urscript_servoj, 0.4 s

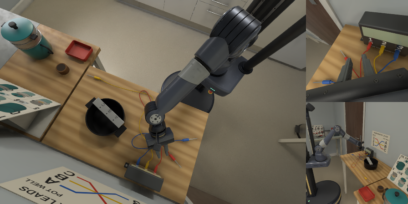R joints 6 50 72 55 52 83, 666 82 104, 35 61 -71, 85 -52 -3, 26. Torso joints 498. Base. Camera 696 -11 751, -27 -14 -95, -67 74 7
servoj([0.1033, 0.8795, 1.2544, 0.9629, 0.9006, 1.4423])
rq_move(195)
set_torso([0.498])
set_base([0.000, 0.000, 0.0000])

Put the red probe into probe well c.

servoj([0.0998, 1.0088, 1.1415, 0.8830, 1.1445, 1.1585])
set_base([0.000, 0.000, 0.0001])
